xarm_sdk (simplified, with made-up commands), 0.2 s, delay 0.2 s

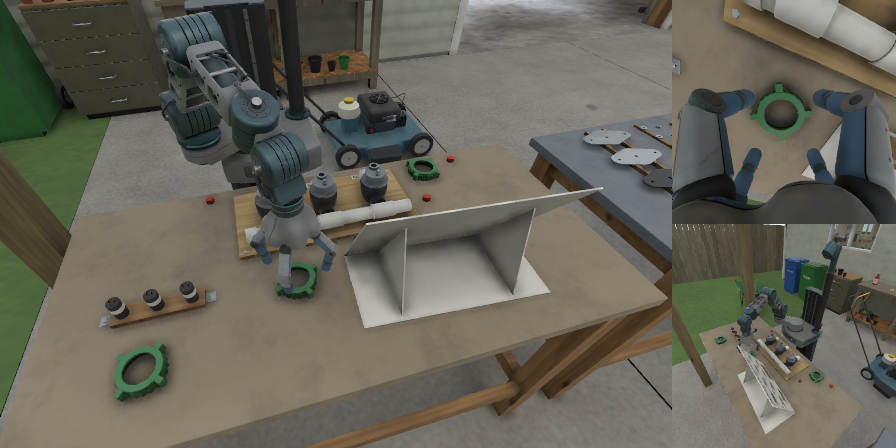R 569 28 75, -1 0 -100, 42 91 0, 106, tips 0 -62 157, 62 0 157, 0 63 157, -62 0 157. Base. Camera 1021 -12 647, -67 19 -72, 28 96 -1
arm.set_servo_cartesian([568.6, 28.1, 74.5, 180.0, -0.6, 155.2])
arm.set_gripper_position(561)
arm.move_thumb(0.0, -62.2, 157.2)
arm.move_index(62.1, 0.0, 157.5)
arm.move_middle(0.0, 62.6, 157.3)
arm.move_ring(-61.8, 0.0, 157.2)
base.move(0.0, 0.0, 0.0)

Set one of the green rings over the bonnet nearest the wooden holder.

arm.set_servo_cartesian([570.5, 26.6, 71.0, 180.2, -0.4, 157.4])
arm.set_gripper_position(560)
arm.move_thumb(0.0, -62.6, 157.1)
arm.move_index(62.8, 0.0, 157.1)
arm.move_middle(0.0, 62.3, 157.3)
arm.move_ring(-62.7, 0.0, 157.1)
base.move(-0.1, 0.0, 0.0)
